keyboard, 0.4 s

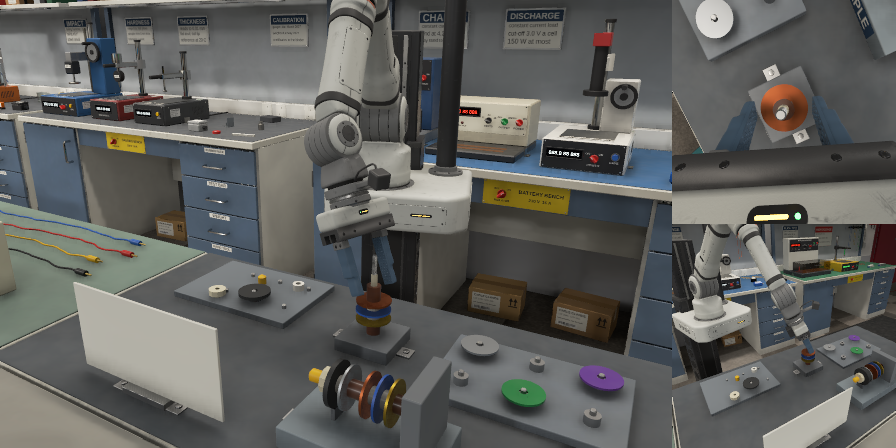R 55 358 775, 27 91 -32, -77 0 -63, 57. Base. Camera 466, 0 32 95, 100 0 0

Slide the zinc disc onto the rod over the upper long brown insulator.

> d17 r50 s5 q1 z12
